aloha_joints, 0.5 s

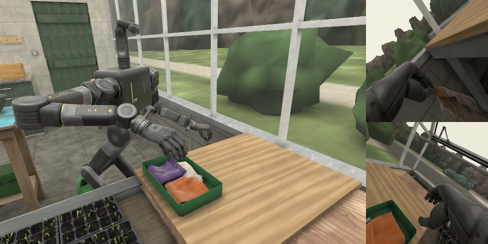R joints 52 93 -58 127 32 -40 76, 464 -385 1001, 43 8 -90, 90 -16 42, 50, tips 15 14 124, 21 79 126, 4 79 125, -12 80 122, -27 82 109. L joints -20 34 -11 115 -31 -46 71, 382 343 715, 39 15 -91, -85 -32 -42, 0, tips 15 -34 124, 22 -48 125, 4 -46 125, -12 -47 122, -28 -49 109. Torso joints 284. Base. Camera 747 -994 1379, -36 86 -36, 93 37 -4
[-0.353, 0.588, -0.199, 2.002, -0.548, -0.809, 1.235, 0.00, 0.015, -0.034, 0.124, 0.022, -0.048, 0.125, 0.004, -0.046, 0.125, -0.012, -0.047, 0.122, -0.028, -0.049, 0.109, 0.916, 1.630, -1.010, 2.218, 0.556, -0.699, 1.323, 0.52, 0.015, 0.014, 0.124, 0.021, 0.079, 0.126, 0.004, 0.079, 0.125, -0.012, 0.080, 0.122, -0.027, 0.082, 0.109, 0.284, 0.000, 0.000, 0.000]

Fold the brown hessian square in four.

[-0.335, 0.731, -0.120, 2.190, -0.376, -0.915, 1.156, 0.00, 0.017, -0.050, 0.118, 0.020, -0.038, 0.120, 0.005, -0.043, 0.123, -0.012, -0.048, 0.122, -0.028, -0.050, 0.109, 0.956, 1.560, -0.962, 2.215, 0.618, -0.781, 1.369, 0.51, 0.015, 0.015, 0.124, 0.021, 0.079, 0.126, 0.004, 0.079, 0.125, -0.012, 0.080, 0.122, -0.027, 0.082, 0.109, 0.284, 0.000, 0.000, 0.000]
